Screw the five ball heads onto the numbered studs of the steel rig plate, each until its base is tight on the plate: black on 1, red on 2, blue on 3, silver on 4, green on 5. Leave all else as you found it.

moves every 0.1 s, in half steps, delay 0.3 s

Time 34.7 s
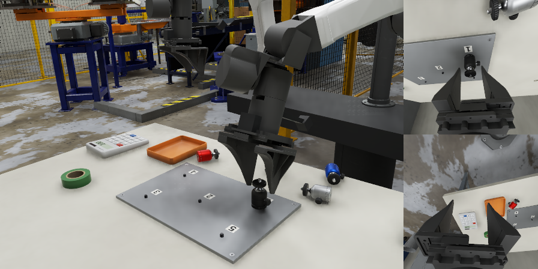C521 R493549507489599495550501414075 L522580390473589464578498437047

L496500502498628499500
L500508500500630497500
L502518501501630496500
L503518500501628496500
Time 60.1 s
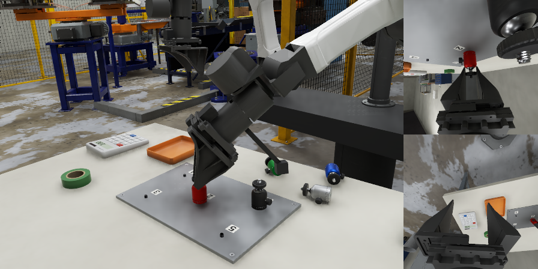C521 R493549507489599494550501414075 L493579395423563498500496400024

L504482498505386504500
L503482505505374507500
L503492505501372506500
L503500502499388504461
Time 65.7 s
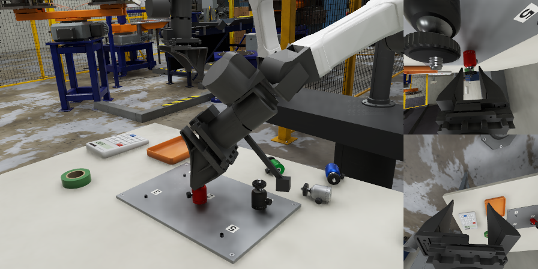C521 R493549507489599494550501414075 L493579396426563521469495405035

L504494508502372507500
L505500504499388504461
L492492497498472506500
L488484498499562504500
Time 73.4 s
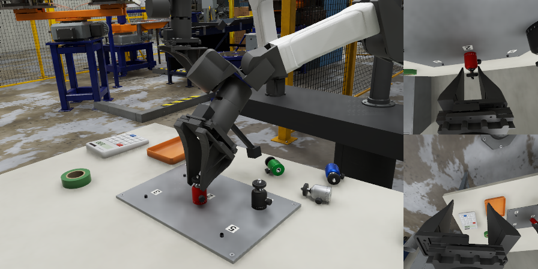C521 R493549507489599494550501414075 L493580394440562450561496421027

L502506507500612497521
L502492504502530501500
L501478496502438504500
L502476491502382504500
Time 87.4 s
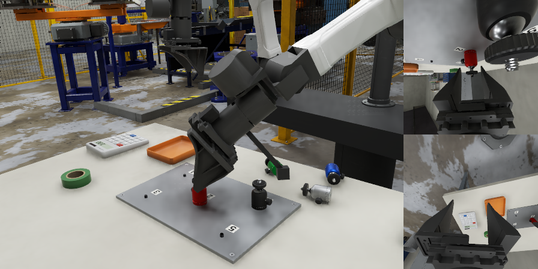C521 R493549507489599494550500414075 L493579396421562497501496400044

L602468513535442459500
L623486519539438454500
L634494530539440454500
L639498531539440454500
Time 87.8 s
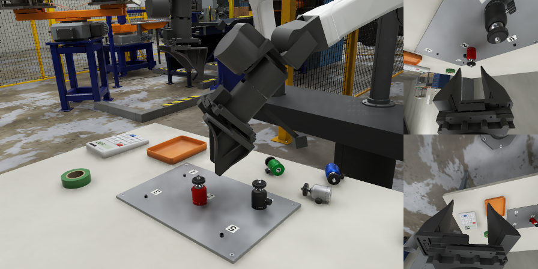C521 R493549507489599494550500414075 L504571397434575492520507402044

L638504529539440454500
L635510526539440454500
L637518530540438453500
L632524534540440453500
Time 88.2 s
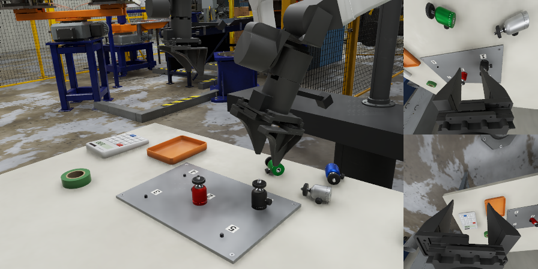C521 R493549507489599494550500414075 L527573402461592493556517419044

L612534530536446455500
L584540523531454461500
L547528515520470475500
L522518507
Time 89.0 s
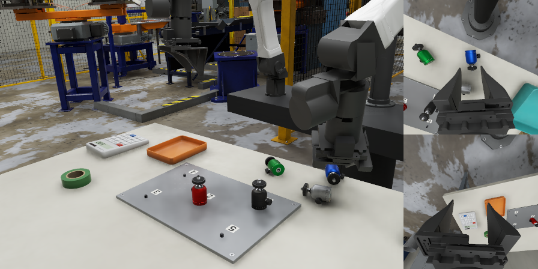C521 R493549507489599494550500414075 L563582410506597523596500472044

hold
L507542501
L508568499502500497500
L508566499
L506542499
hold
L504512498
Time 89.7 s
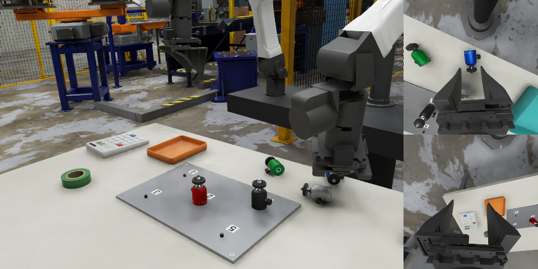C521 R493549507489599494550500414075 L563588410507597523596500472044

L506512499501500498468
hold
hold
hold
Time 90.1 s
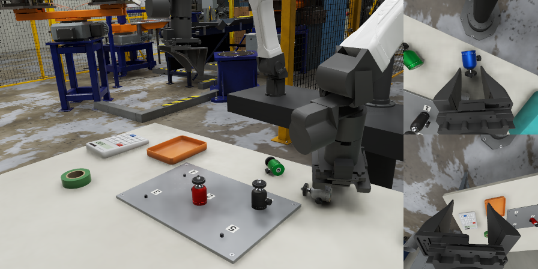C521 R493549507489599494550500414075 L564592410507597523596500472044

hold
hold
L478470498487504507500
L447434496470508515500
L405412494451512530500
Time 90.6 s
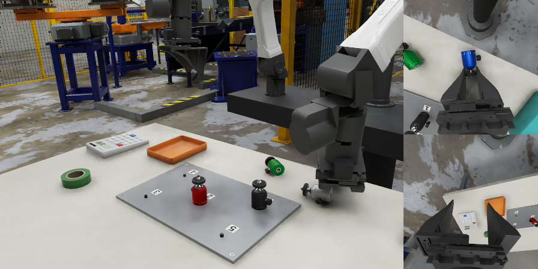C521 R493549507489599494550500414075 L564592410507597523596500472024

L372414497439518541500
L361436504432522543500
L365460505432522538500
L368472505430520536500
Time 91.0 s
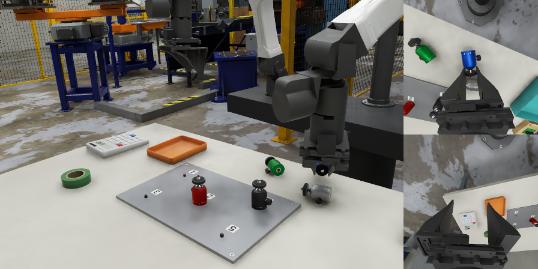C521 R493549507489599494550500414075 L553584409499600500594501466024

L365482505430520536500
L371496507426522535500
L377506510424524534500
L403514509432520530500
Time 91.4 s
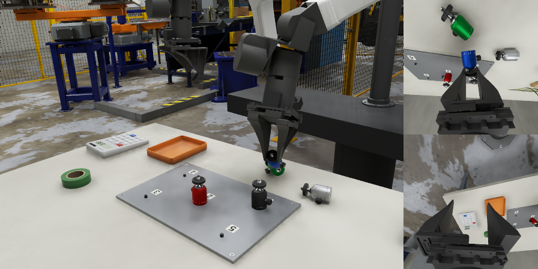C521 R493549507489599494550500414075 L528576409471586457587505451024

L433520508447514524500
L467524507468508515500
L488524503
L500524503
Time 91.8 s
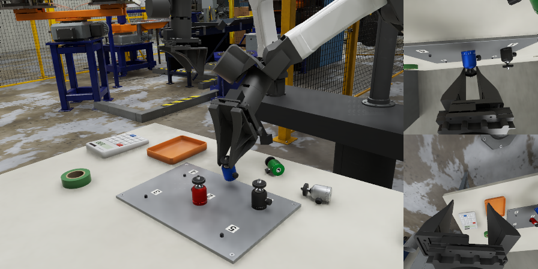C521 R493549507489599494550500414075 L506577411448550431579497439024

L504524501498500496520
hold
hold
hold
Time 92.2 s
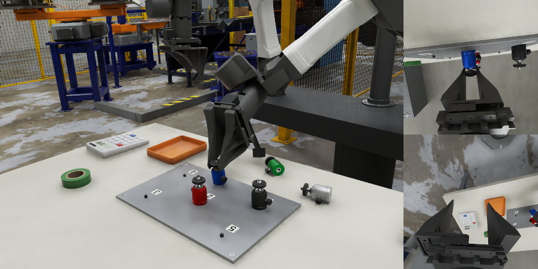C521 R493549507489599494550500414075 L503578412443540428578497437024

hold
hold
R508502461488478506469 L511476506498500499500
R520504421477458510500 L517434511501502498500
R525518392471448510500 L537414499510516487500
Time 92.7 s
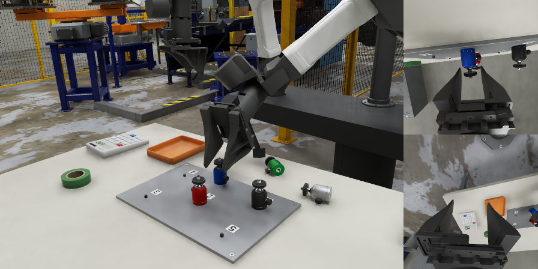C521 R493549507489599494550500414075 L503578411443540428578497437044

R524528386474450507500 L555416482519530477500
R522530382474452507500 L576430469525542469500
R522528379475454508500 L594446452527548463500
R520528378475454508500 L612464446527550457500
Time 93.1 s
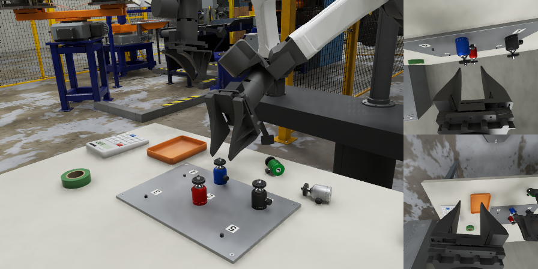C521 R495551494488597480568494427044 L506572411443544431575494434044

R521528374475454508500 L621480451527550453500
R520528375475454508500 L604496463526546454500
R519524374474456510500 L578504476524540460500
R520520373474456510500 L541498484516524477500
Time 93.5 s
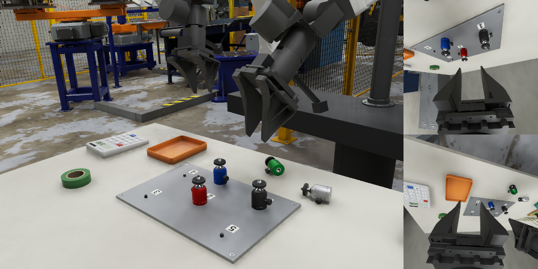C521 R499556468491590457589488456044 L525560402440570463545492411044

R521520374473454509500 L512494492
R523524375473454509500
R523530378474454510500 L500502497
R523536378474452510500
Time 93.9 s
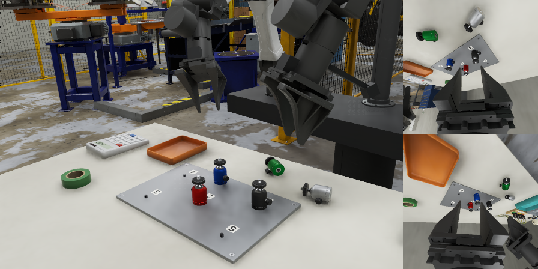C521 R502561445500581442598490485044 L538561398451586486523497403044

R524538381473452512500
R522540402474456510500
R520540427478460508500
R514528457486474504500
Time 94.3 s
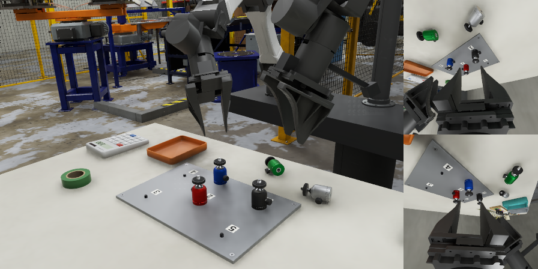C521 R506566421514570430598497517044 L538560397451586486524497403044

hold
R505506491
hold
hold
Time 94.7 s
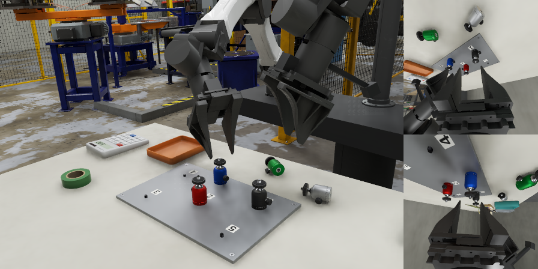C521 R509572410526563426593505537044 L538560397451586486524497403044

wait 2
R499524494496496502500
R495544496492494504500
R502560501
R505562507
R502552507
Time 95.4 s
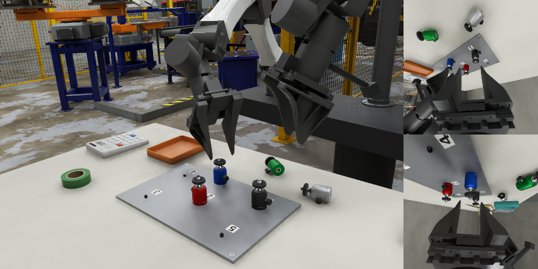C521 R508573410526562426593506537044 L538560397451586486524497403044

R501540506
hold
R501520506501500498468
hold
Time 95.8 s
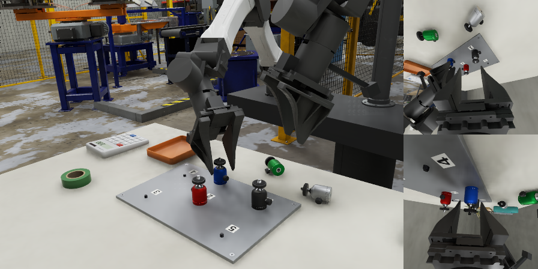C521 R508581409526560424592509539044 L538560397451586486524497403044

hold
hold
R496512505502502497500
R464492500502520497500
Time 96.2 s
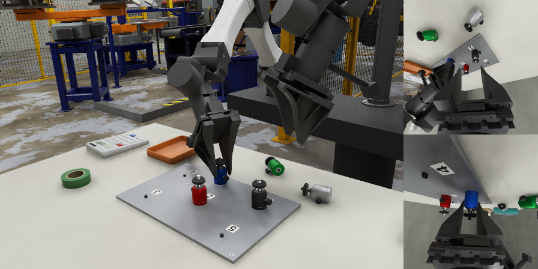C521 R508582409526560424592509538027 L538560397451586486524497403044

R426470490502540497500
R390460474501554498500
R374460459498558499500
R376472457497558498500
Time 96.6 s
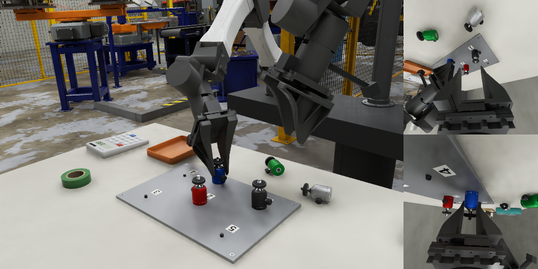C521 R505582410521561423595507532027 L538560397451586486524497403044

R385484462497554498500
R404498469497546498500
R427510480498538496500
R449520487501530496500
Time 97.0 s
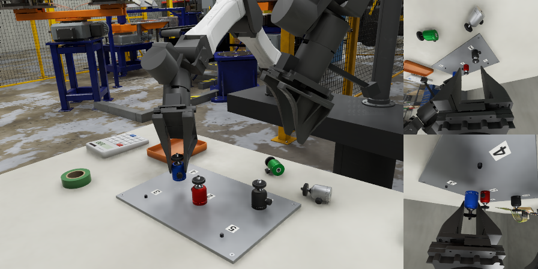C521 R482576403492561421600506494027 L538560397451586486524497403044

R463520491500524497500
R476516498
hold
hold
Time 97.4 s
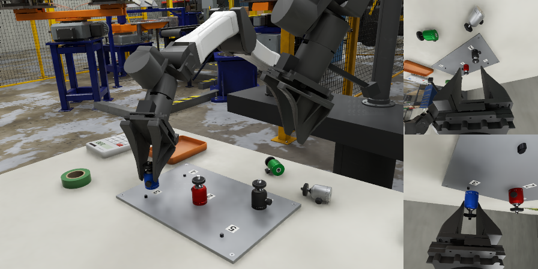C521 R470577399475560424596504471027 L538560397451586486524497403044

R491492495
hold
hold
hold
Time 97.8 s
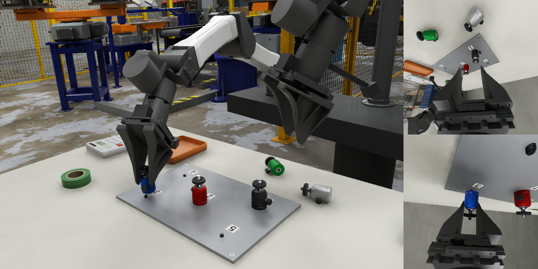C521 R469579399473561426595503468027 L538560397451586486524497403044

hold
R496488489498502506500
R499484482495500509500
R497502488497500508500
R500522490499500504500
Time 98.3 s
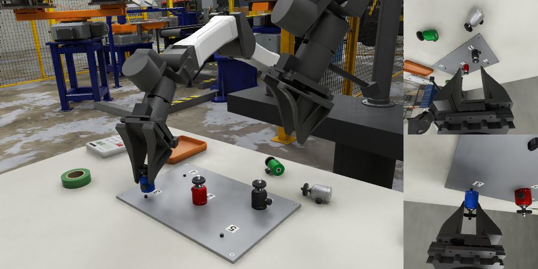C521 R469578399472560425595504468027 L538560397451586486524497403044

R502530494
R502526491500498500500
R500520490
R498516486
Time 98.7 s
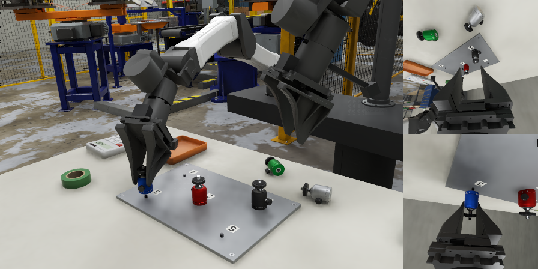C521 R468579398470559425594506467027 L538560397451586486524497403044

R500516487502498501500
R500518490
hold
R504518498
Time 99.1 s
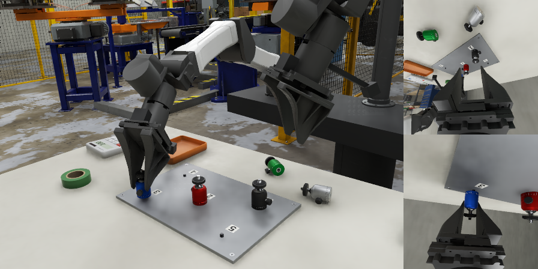C521 R468580396470558425594506467027 L538560397451586486524497403044

hold
hold
hold
R508492503
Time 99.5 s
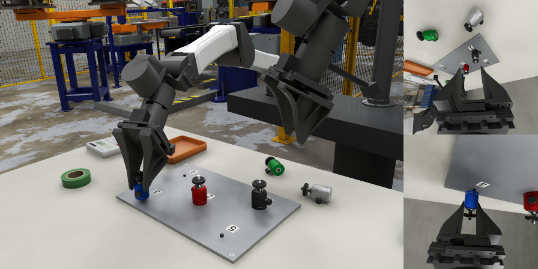C521 R467580395470558424594507468027 L538560397451586486524497403044

R511466506
R511450509500498500500
R509438507495498503500
R504454498493498505500
R492470484492498507500
